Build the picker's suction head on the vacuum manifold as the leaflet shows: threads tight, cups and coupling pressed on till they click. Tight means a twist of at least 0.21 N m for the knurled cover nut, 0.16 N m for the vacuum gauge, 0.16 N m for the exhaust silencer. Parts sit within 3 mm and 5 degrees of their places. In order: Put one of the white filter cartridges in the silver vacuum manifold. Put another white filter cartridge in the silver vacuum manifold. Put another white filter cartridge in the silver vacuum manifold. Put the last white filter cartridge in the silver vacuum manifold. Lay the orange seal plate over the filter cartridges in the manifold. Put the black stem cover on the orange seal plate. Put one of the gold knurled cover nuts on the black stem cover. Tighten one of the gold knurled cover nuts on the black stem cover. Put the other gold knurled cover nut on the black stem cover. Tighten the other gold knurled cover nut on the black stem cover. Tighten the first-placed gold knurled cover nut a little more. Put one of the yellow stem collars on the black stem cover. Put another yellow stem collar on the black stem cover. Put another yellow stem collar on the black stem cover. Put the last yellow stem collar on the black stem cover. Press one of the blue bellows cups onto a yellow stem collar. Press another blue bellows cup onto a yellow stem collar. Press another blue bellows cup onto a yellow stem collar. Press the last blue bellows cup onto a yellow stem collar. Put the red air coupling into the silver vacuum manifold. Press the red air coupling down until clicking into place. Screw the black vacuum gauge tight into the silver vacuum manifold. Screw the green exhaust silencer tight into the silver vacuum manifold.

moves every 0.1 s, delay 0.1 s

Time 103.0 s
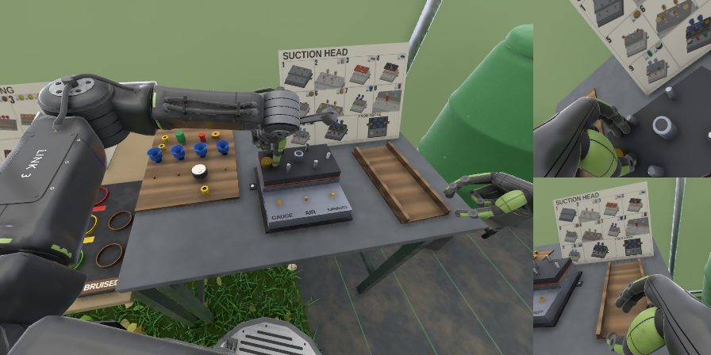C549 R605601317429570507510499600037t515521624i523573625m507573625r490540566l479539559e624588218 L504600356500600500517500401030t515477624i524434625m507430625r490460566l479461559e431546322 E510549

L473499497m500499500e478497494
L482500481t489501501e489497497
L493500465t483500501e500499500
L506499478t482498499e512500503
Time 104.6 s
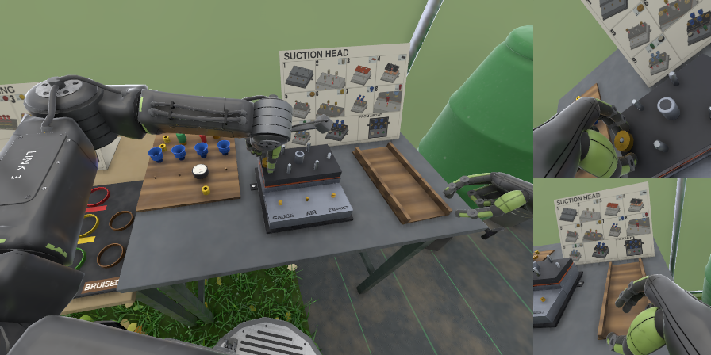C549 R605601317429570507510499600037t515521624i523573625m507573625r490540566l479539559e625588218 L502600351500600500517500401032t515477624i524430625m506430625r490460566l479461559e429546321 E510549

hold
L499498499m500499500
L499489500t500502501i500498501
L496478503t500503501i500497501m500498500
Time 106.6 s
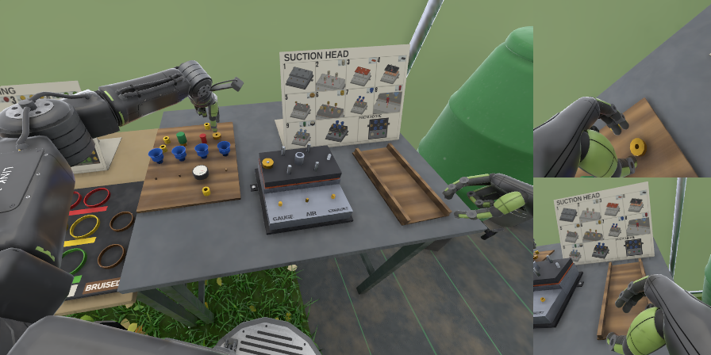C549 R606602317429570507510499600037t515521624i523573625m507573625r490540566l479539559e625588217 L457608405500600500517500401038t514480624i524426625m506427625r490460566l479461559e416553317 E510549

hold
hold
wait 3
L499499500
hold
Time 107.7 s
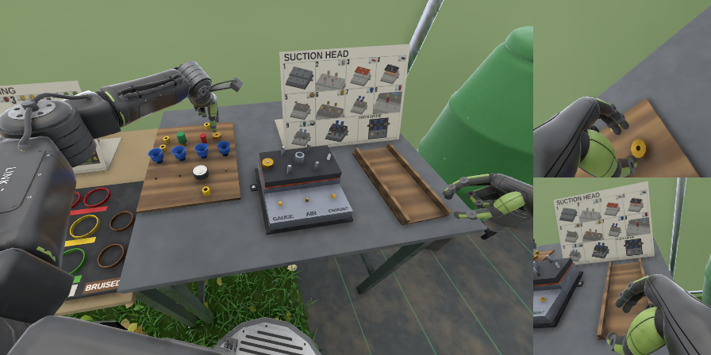C549 R606602317429570507510499600037t515521624i523573625m507573625r490540566l479539559e625588217 L457608405500600500517500401038t514480624i524426625m506427625r490460566l479461559e416553317 E510549

L499522498
L499517499
L499513499
L500508499
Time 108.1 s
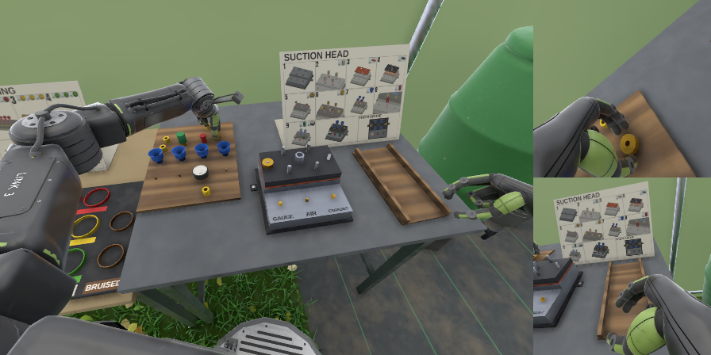C549 R606602317429570507510499600037t515521624i523573625m507573625r490540566l479539559e625588217 L457617405500600500517500401038t514480624i524426625m506427625r490460566l479461559e417557317 E510549

L499504499
L499501499
hold
Lt501494500i500505500m500505500
hold
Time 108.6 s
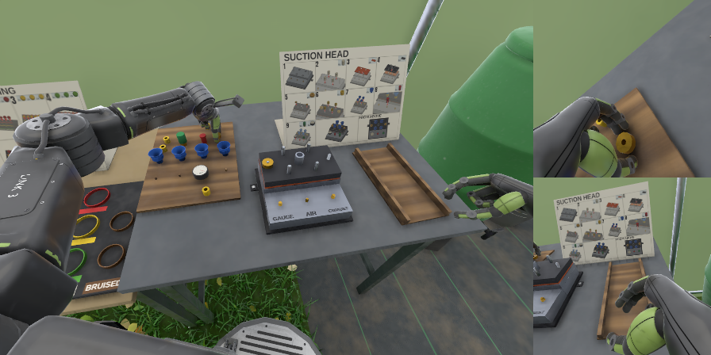C549 R606602317429570507510499600037t515521624i523573625m507573625r490540566l479539559e625588217 L457619405500600500517500401038t514480624i524426625m506427625r490460566l479461559e417559317 E510549

Li500505500m500505500
Lt500496500i500505500m500505500
Lt500496500i500505500m500505500
Lt500496500i500506500m500502500
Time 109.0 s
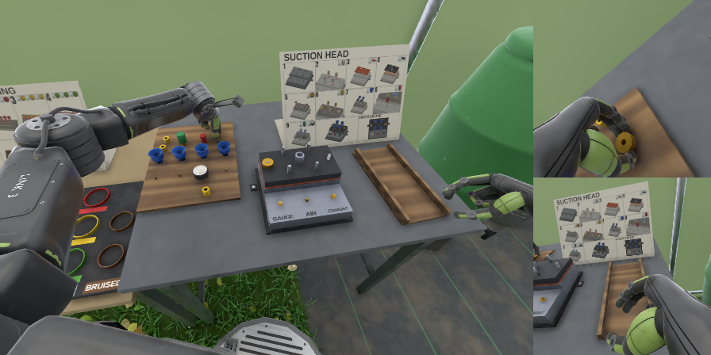C549 R606602317429570507510499600037t515521624i523573625m507573625r490540566l479539559e625588217 L457619405500600500517500401026t515474624i524433626m506433625r490460566l479461559e417559317 E510549

Lt500499500i500501500
Lt500493498i499503499m500504498r500500499
Lt501486496i499506498m500507497r500500497l501500497
Lt501482494i499509497m499509496
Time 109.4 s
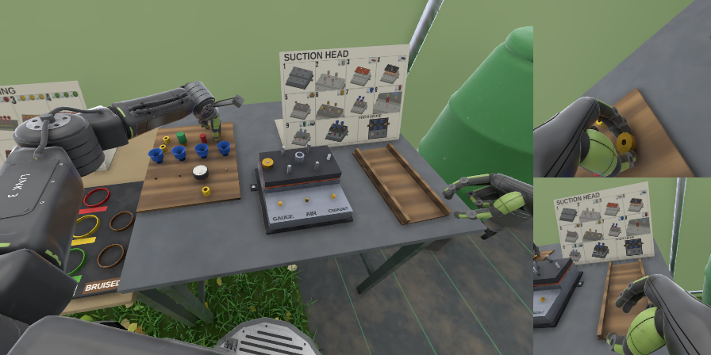C549 R606602317429570507510499600037t515521624i523573625m507573625r490540566l479539559e625588217 L457619405500600500517500401024t515473625i524435626m506434626r490460566l479461559e417559317 E510549

L499497499t501483495r500500497
L500490499t501483495m499510497r500500497l501500497
L503481497r500500497
L512474492m500509497r500500497l500500498
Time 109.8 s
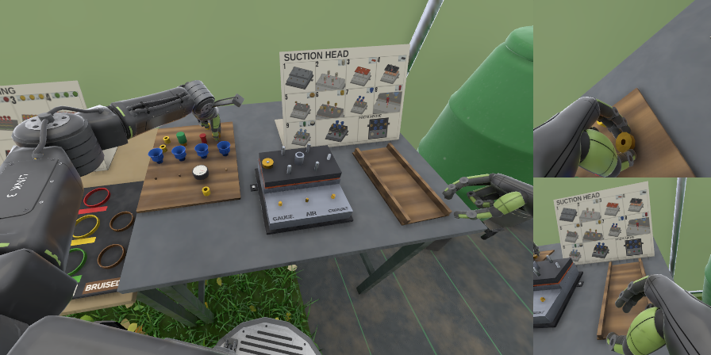C549 R606602317429570507510499600037t515521624i523573625m507573625r490540566l479539559e625588217 L457618405500600500517500401021t516471624i524436625m506435625r490460562l479461556e417558317 E510549

L522471487r500500497l500500498e503484502
L531472483e507484504
L537474480e512487505
L539478479r499499498l500499499e516489506
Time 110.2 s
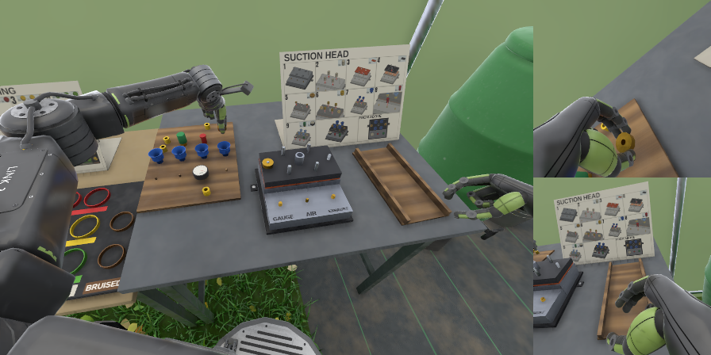C549 R606602317429570507510499600037t515521624i523573625m507573625r490540566l479539559e625588217 L466606400500600501517501401021t516471624i524436625m506435625r491460559l479461553e418552318 E510549

L540480478e518488506
L540483477
L541483477t500483495r500499499l500499499
L542487476
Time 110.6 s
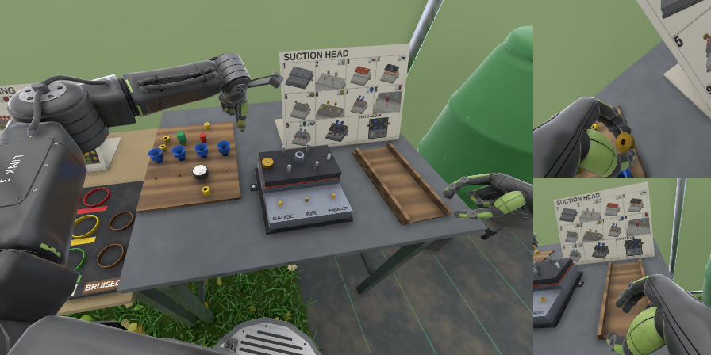C549 R606602317429570507510499600037t515521624i523573625m507573625r490540566l479539559e625588218 L484598390500600501517501401021t516471624i524436625m506435625r490459557l479460552e424547320 E510549

L542487477
L542488477r500498499l500499499e532491505
L542489476e532489503
L542490476
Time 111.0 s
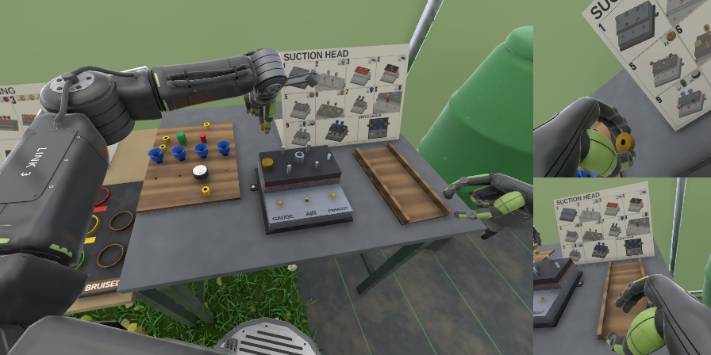C549 R605602317429570507510499600037t515521624i523573625m507573625r490540566l479539559e625588217 L503592380500600500517500401021t515471624i524436625m506435626r490458556l478459551e436544322 E510549

L542491477
L542493477
L543495476
L543497476
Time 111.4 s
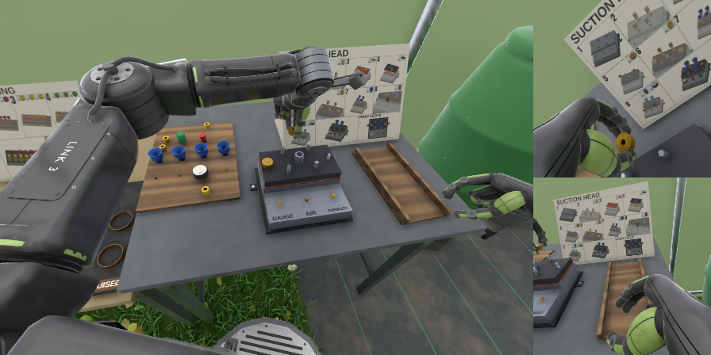C549 R605602317429570507510499600037t515521624i523573625m507573625r490540566l479539559e625588218 L522589370500600500517500401021t515471624i524436625m506435626r490457556l478458550e451541323 E510549

L541500477e541499493
L533504481e534501493
L524508486e526505494
L513512492e515506496
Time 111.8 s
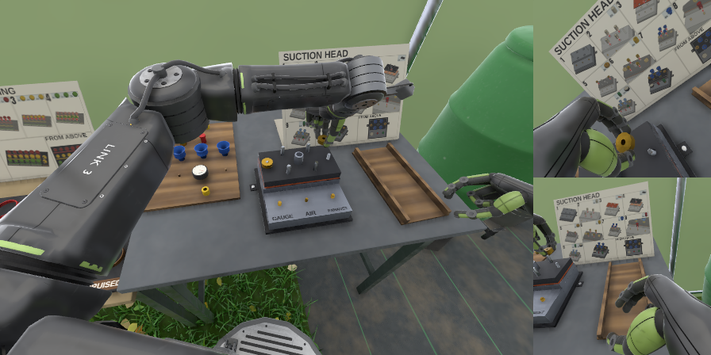C549 R605602317429570507510499600037t515521624i523573625m507573625r490540566l479539559e624588218 L540590361500600500517500401021t515471624i524436625m506435626r490457556l478458550e467542320 E510549

L504512496
L500506498
L499502499
hold
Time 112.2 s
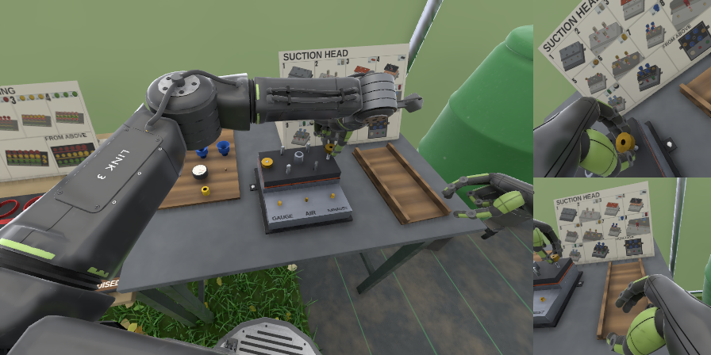C549 R605602317429570507510499600037t515521624i523573625m507573625r490540566l479539559e624588218 L544594358500600500517500401021t515471624i524436625m506435626r490457556l478458550e471544319 E510549

hold
hold
L498499498
L498500498
L498502498
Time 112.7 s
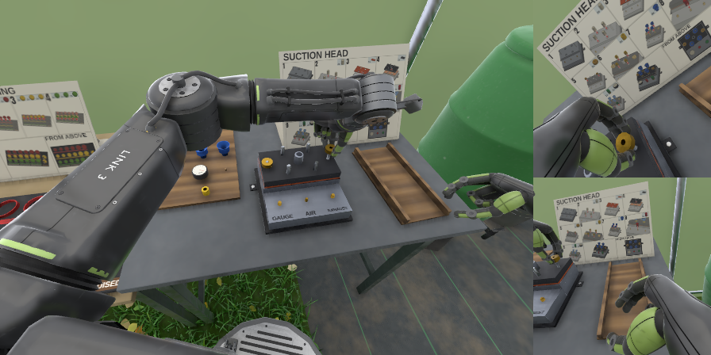C549 R605602317429570507510499600037t515521624i523573625m507573625r490540566l479539559e624588218 L544595358500600500517500401021t515471624i524436625m506435626r490457556l478458550e471544319 E510549

L498503498
L499504499
L499504499
L499503499
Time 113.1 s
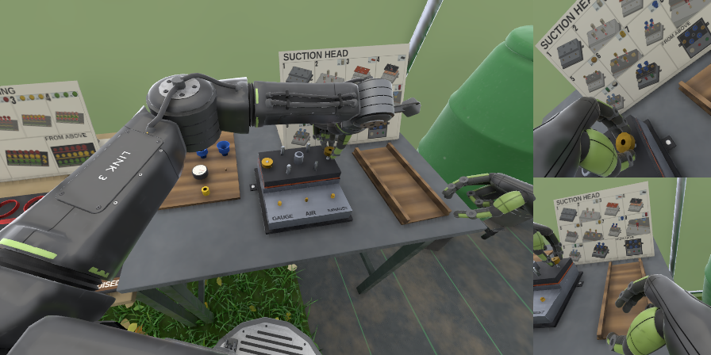C549 R605602317429570507510499600037t515521624i523573625m507573625r490540566l479539559e624588218 L543597358500600500517500401021t515471624i524436625m506435626r490457556l478458550e470545320 E510549

L499503499
L499503499
L499503499e503508500
hold
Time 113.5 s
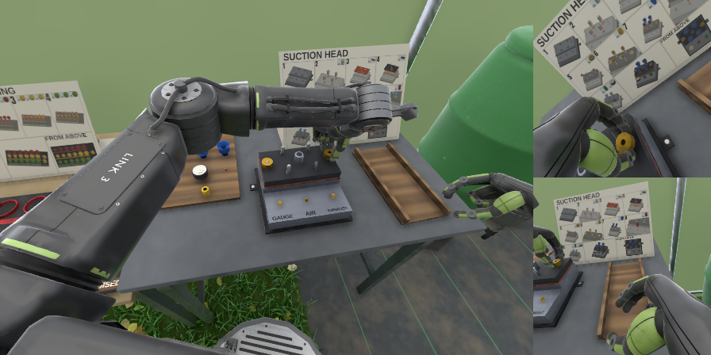C549 R605602317429570507510499600037t515521624i523573625m507573625r490540566l479539559e624588218 L543599358500600500517500401021t515471624i524436625m506435626r490457556l478458550e470546320 E510549

hold
Lt500487497i499506499m500507498
Lt500496499i500502499m500502499
Lt500501500i500499500m500499500
Lt500503500i500497500m500497500
Lt500504500i500496500m500496500
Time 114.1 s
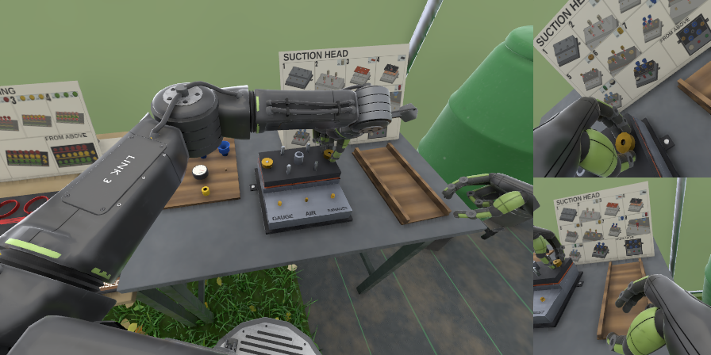C549 R605602317429570507510499600037t515521624i523573625m507573625r490540566l479539559e624588218 L543599358500600500517500401024t515473624i524435625m506434626r490457556l478458550e471548320 E510549

L499500499
Li500497500m500498500r500501502l500501501
Lr500503503l501502505
L499499501r500501505l500501504
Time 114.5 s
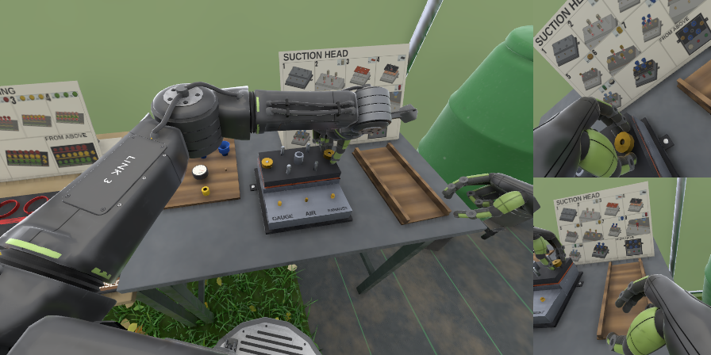C549 R605602317429570507510499600037t515521624i523573625m507573625r490540566l479539559e624588218 L543600358500600500517500401031t515476624i524431625m506430626r490458557l478459551e471548320 E510549

L505499512i500499500r500501504l501502504
L510499520l501501504
L500499510r500500502l501501504
L485499497t501493499r500500502
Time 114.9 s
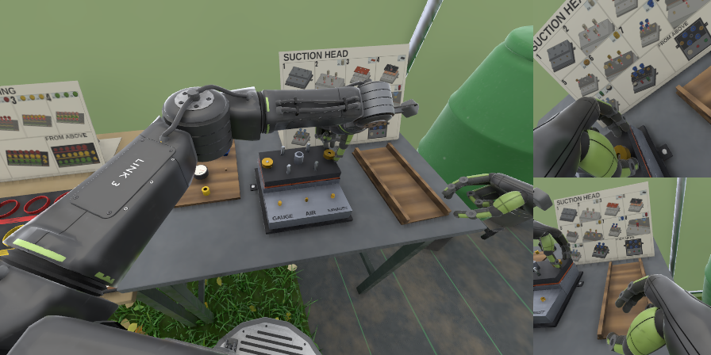C549 R605602317429570507510499600037t515521624i523573625m507573625r490540566l479539559e624588218 L546600363500600500516500401037t515481625i524430625m506430626r490459562l479461557e474549319 E510549

L475499496t499494499r500500502
L473499499t495494499r500500502
L482500484t492490499r500500502e487498504
L497500468t494487498e498495500
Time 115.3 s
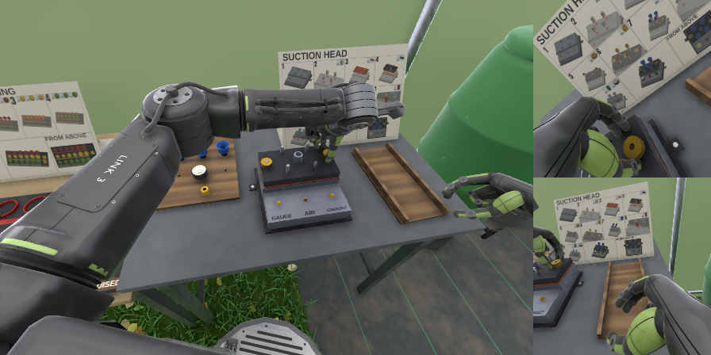C549 R605602317429570507510499600037t515521624i523573625m507573625r490540566l479539559e624588218 L538600361500600500517500401037t517481625i524430625m506430626r490459564l479461559e466549321 E510549

L512499478t498497500e513498497
L520499497t501502501
L526499500i500506500
L524501498t501502500i500509499
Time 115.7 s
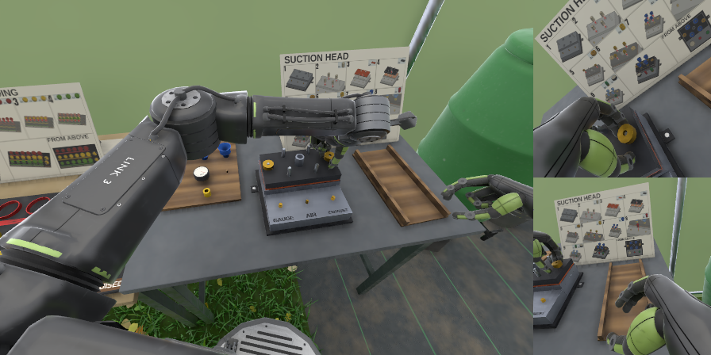C549 R606603317429570507510499600037t515521624i523573625m507573625r490540566l479539559e625589217 L544601355500600500518500402034t514475624i524424626m505428626r490459565l479461559e470549320 E510549

L513499513i499507499m501505499
L498499529i500501500m501509498
L485498520
L478499501i500498500m500501500r500500501
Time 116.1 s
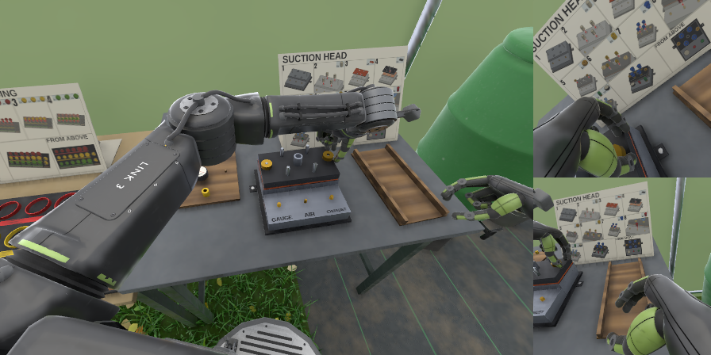C549 R605604317429570507510499600037t515521624i523573625m507573625r490540566l479539559e623589218 L546601363500600500517500401031t515477624i524431625m506430625r490459565l479461559e475551318 E510549

L474499496501500500500m500499500e477497507
L473499498t493498500e477495506
L483499484t491493499
L499498469t494490499
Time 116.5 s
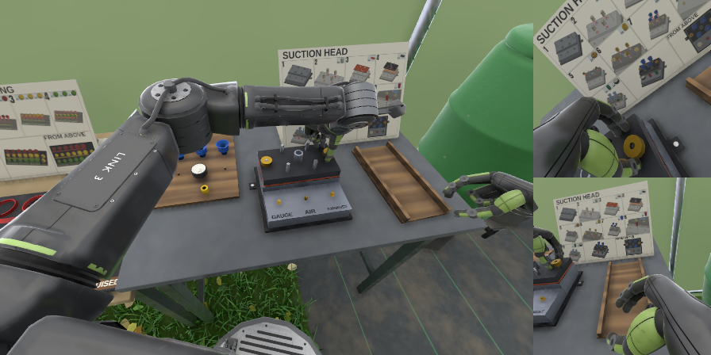C549 R605601317429570508510499599037t515521624i523573625m507573625r490540566l479539559e624588218 L538599361500600501517501401036t516481625i523430625m506430625r490459566l479461559e466547321 E510549

L512500478t499497499l500500501
L519499498t501500500
L526500499t502501500
L525500497i501508499
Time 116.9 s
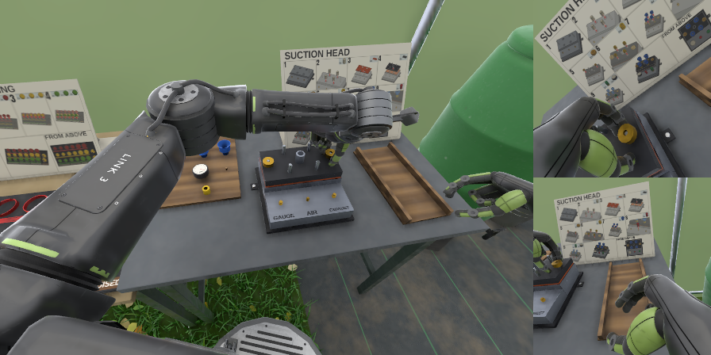C549 R606601317429570507510499600037t515521624i523573625m507573625r490540566l479539559e625588218 L544599355500600501518501402035t514476624i523424626m506428625r490459566l479461560e470547320 E510549

L514499513i500507499m501505499
L499499530i500502500m501510498
L485498520i500499500e490497503
L478499500m500501500
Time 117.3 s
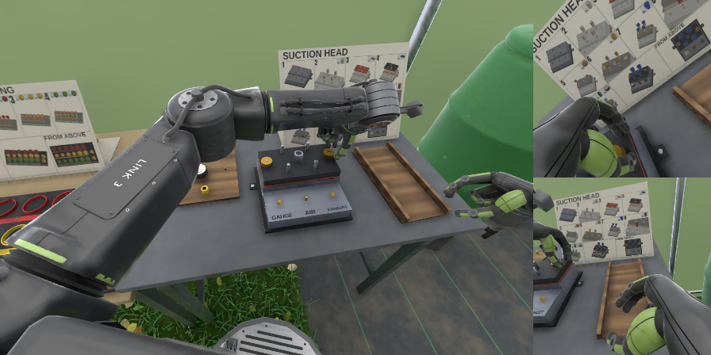C549 R605601317429570508510499600037t515521624i523573625m507573625r490540566l479539559e624588218 L547599363499600500517500401030t515476624i524431625m507430625r490459566l479461560e476548318 E510549

L474499497t498500500m500499500
L473499499t493499500
L483499484t491493499
L498500469t493490499
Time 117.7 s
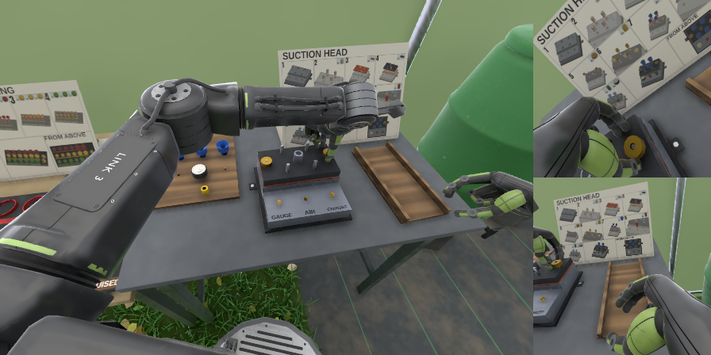C549 R605601317429570507510499600037t515521624i523573625m507573625r490540566l479539559e624588218 L538599361500600501517501401037t516482625i524430625m507430625r490459566l479461560e466547321 E510549

L512500478t499497499
L520499497t501500500i500501500
L526499499i500505500
L525499498t502501500i500508499
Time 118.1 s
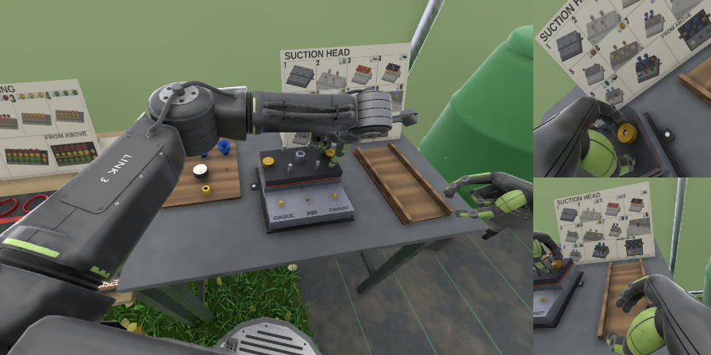C549 R606601317429570507510499600037t515521624i523573625m507573625r490540566l479539559e625588218 L544599355500600501518501402035t514476624i524424626m506428625r490459566l479461560e470548320 E510549

L514499513i500507499e517499494
L499499529i500502500m500509499e507500498
L485499521i500499500e491498503
L478500501m500501500e479498507
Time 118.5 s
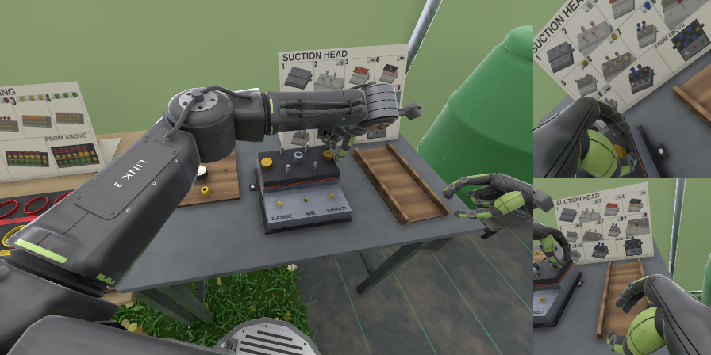C549 R605602317429570507510499600037t515521624i523573625m507573625r490540566l479539559e624588218 L547600363499600500517500401031t515477624i524431625m506430625r490459566l479461560e475549318 E510549

L474499496e476500508
L473499498t492498500m500499500
L483500484t490493499
L499499469t493490499
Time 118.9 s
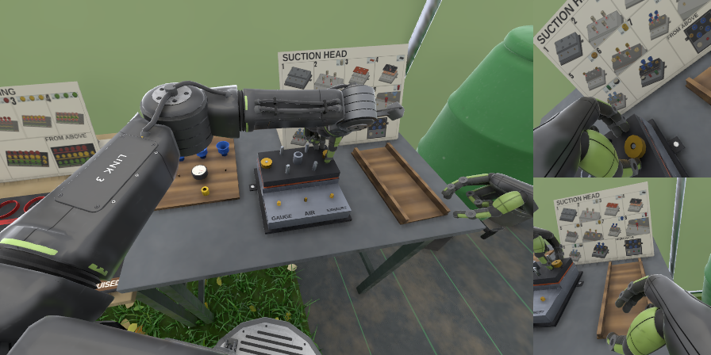C549 R605602317429570507510499600037t515521624i523573625m507573625r490540566l479539559e624588218 L538600361500600501517501401036t516481625i524430625m506430625r490459566l479461560e466548321 E510549

L513499478t499497500
L520499497t502500500
L526499500
L525499498i501508499
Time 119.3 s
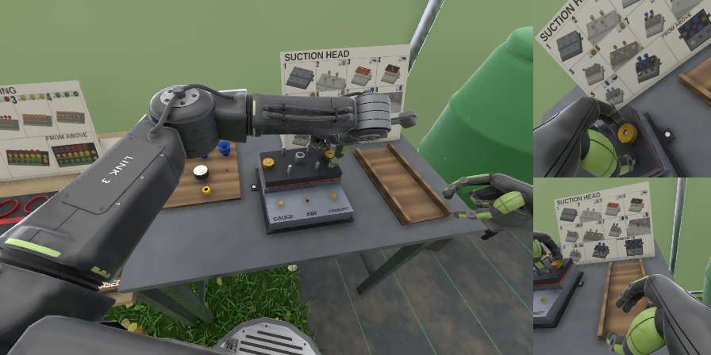C549 R605602317429570507510499600037t515521624i523573625m507573625r490540566l479539559e625588217 L543600355499600501518501402035t514476624i523424626m506428626r490459566l479461560e470549320 E510549

L514499513i500507499e518500494
L499499529i500502500m500509498e508499498
L485499520i500499501
L478500501m500501500
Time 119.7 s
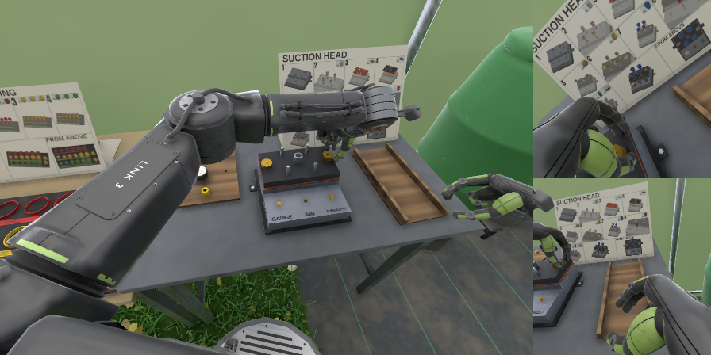C549 R605603317429570507510499600037t515521624i523573625m507573625r490540566l479539559e624589218 L547601363499600500517500401031t515476624i524431625m506430625r490459566l479461560e475550318 E510549

L474499497t498500500i500499500
L473499499t492498500m500499500
L483500484t491493500
L499500469t494490499e500497499
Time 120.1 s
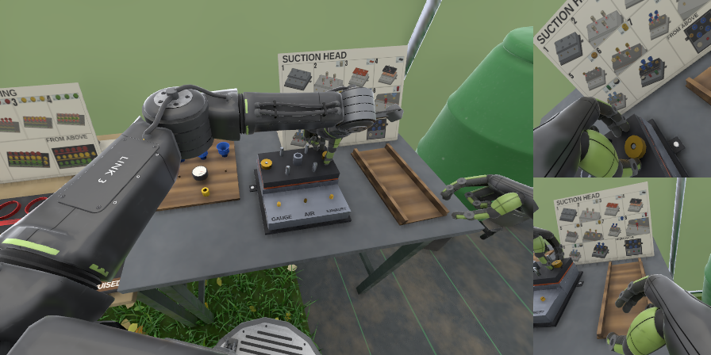C549 R605603317429570507510499600037t515521624i523573625m507573625r490540566l479539559e624589218 L538601361500600501517501401036t516481625i524430625m506430625r490459566l479461560e466550321 E510549

L513499478t499497500
L520498497t502500500
L526498499
L525500498i500508499
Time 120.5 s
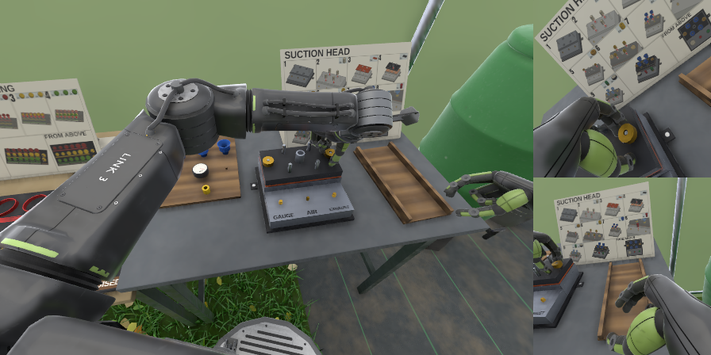C549 R606600317429570508510499599037t515521624i523573625m507573625r490540566l479539559e625587218 L544599355499600501518501402035t514476625i524424626m506428625r490459566l479461560e470547320 E510549

L514499513i500508499
L499499530i500502500m501510499
L485498520i500499500
L478499500m500501500e480495507
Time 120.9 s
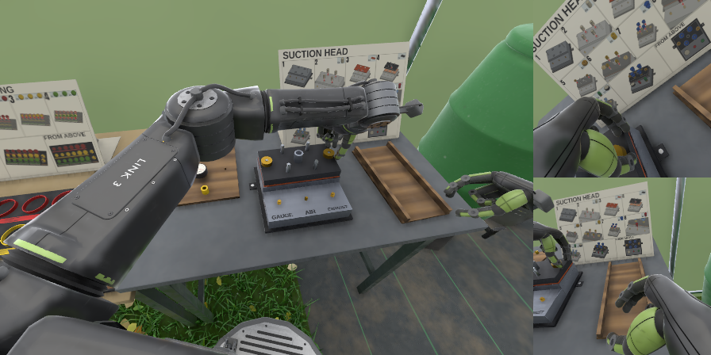C549 R605601317429570508510499600037t515521624i523573625m507573625r490540566l479539559e624587218 L546599363499600500517500401031t516477625i524432625m506430625r490459566l479461560e475548318 E510549

L475499496m500499500e477495508
L474499499t492498499
L484500485t490493499
L498501468t493490498
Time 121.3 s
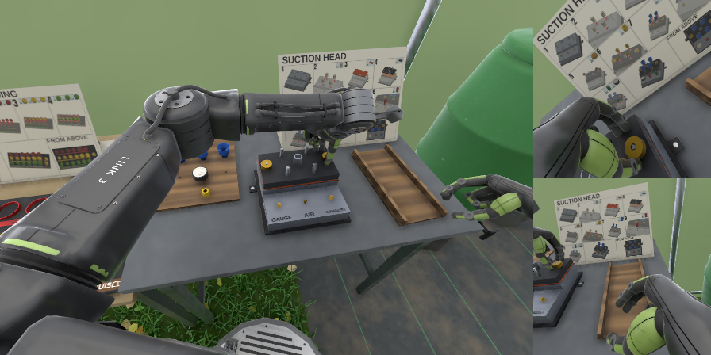C549 R605604317429570507510499600037t515521624i523573625m507573625r490540566l479539559e624589218 L538602361500600501517501401037t516482625i524430625m506430625r490459566l479461560e466550321 E510549

L513498478t499497500
L520498497t502500500
L526499499
L525499498i501508499
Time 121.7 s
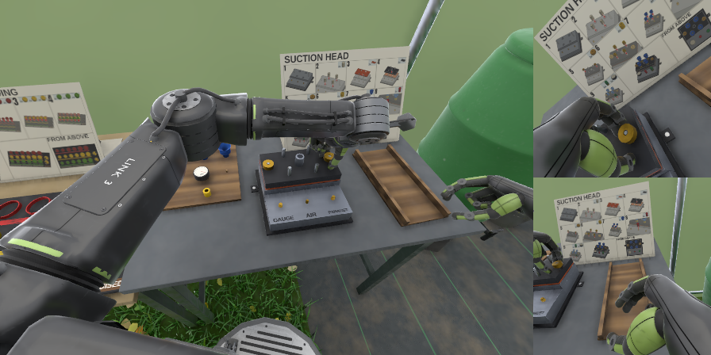C549 R605603317429570507510499600037t515521624i523573625m507573625r490540566l479539559e624589217 L544602355499600501518501402035t514476624i524424626m506428626r490459566l479461560e470550320 E510549

L514499513i500507499
L499499529i500502500m501509498
L485499520i500499500
L478499501m500501499
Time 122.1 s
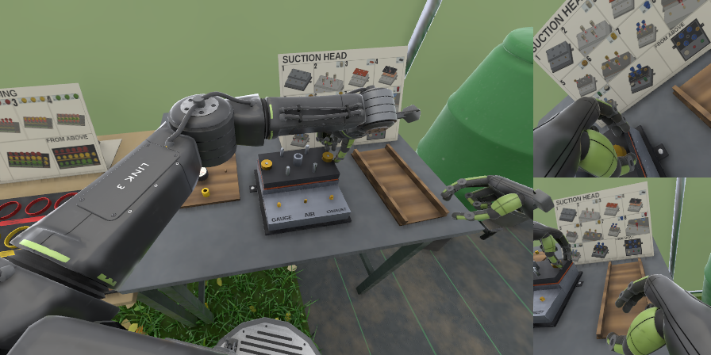C549 R605604317429570507510499600037t515521624i523573625m507573625r490540566l479539559e623589218 L547602363499600500517500401031t515477624i524431625m507430625r490459566l479461560e475551318 E510549

L474499496m500499500
L473500502t492498500
L480500505t490493499
L490500504t494489498
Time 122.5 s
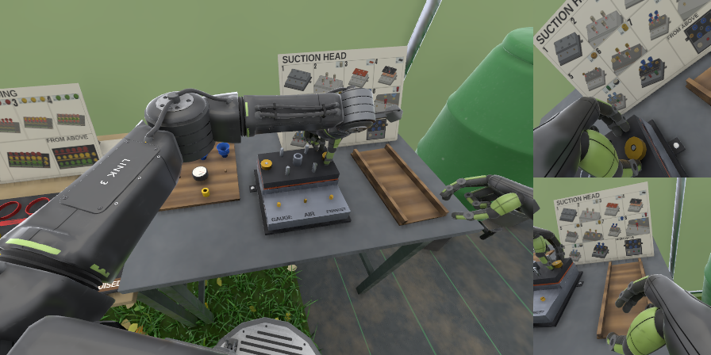C549 R605603317429570508510499600037t515521624i523573625m507573625r490540566l479539559e624589218 L538602362500600500517500401039t515484625i524430625m507430625r490459566l479461560e466552322 E510549

Lt499493499
Lt502499500
hold
hold
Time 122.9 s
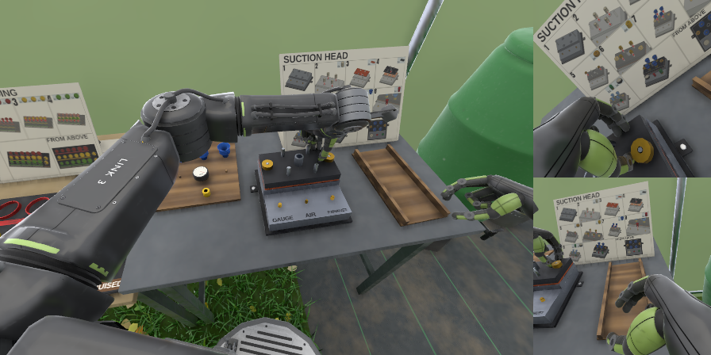C549 R605604317429570507510499600037t515521624i523573625m507573625r490540566l479539559e624589217 L537602363500600500517500401030t514475624i524430625m507430625r490459566l479461560e465552321 E510549

L498498499t501502500
L499498499
L499498499
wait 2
L503499478
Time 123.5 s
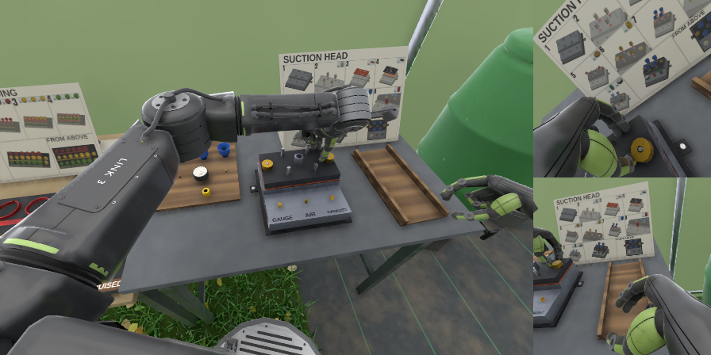C549 R605604317429570507510499600037t515521624i523573625m507573625r490540566l479539559e624589217 L537602362500600500517500401032t514477624i524430625m507430625r490459566l479461560e465552321 E510549

L507499462
L512499476
L518499497
L525499500i500509499
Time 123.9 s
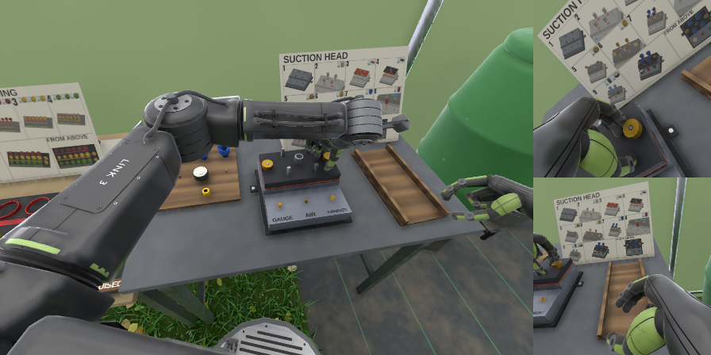C549 R605603317429570507510499600037t515521624i523573625m507573625r490540566l479539559e624589217 L540602354500600501517501402036t515477624i524422626m507430625r490459566l479461560e467552321 E510549

L525499498i500511499
L515499513i499509499m500505499
L500499529i500502500m500511498e507497498
L485499520i500498500m500505499
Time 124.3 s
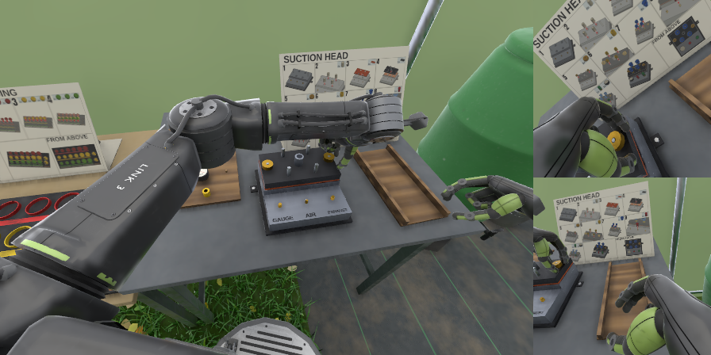C549 R605604317429570507510499600037t515521624i523573625m507573625r490540566l479539559e624589217 L548602357499600500517500401033t515477624i524432625m507426626r490459566l479461560e476553318 E510549

L478498502m500501500
L474499497t498499500m500499500
L473500499t494497500
L484500484t493492499
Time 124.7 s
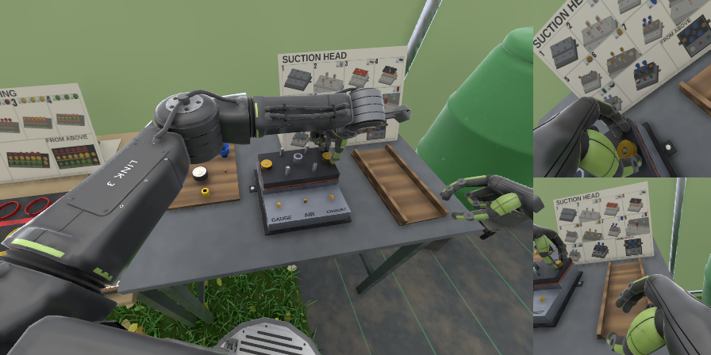C549 R605604317429570507510499600037t515521624i523573625m507573625r490540566l479539559e624589218 L542602361500600500516500401038t520483625i524430625m506431625r490459566l479461560e468552320 E510549

L500500468t495491499
L513499478t499497500
L520498498t501500500i500502500
L526499500t502502500
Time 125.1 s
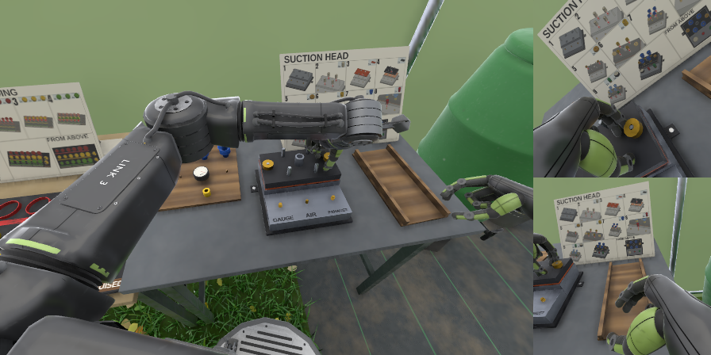C549 R605603317429570507510499600037t515521624i523573625m507573625r490540566l479539559e624589217 L540602354500600501518501402033t513475624i523424626m506430625r490459566l479461560e467552321 E510549

L525500497i501509499e526497492
L514500512i500508499
L500499529i500502500m501510498
L486498521i500499500m500505499
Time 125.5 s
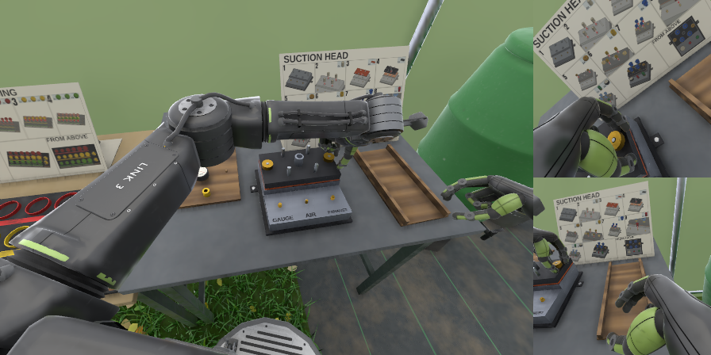C549 R605604317429570507510499600037t515521624i523573625m507573625r490540566l479539559e624589217 L548602357499600500517500401033t515477624i524431625m506426626r490459566l479461560e475551318 E510549

L478499501m500501500
L474499497m500499500
L473499499t493498500i500499500
L484500484t492492499
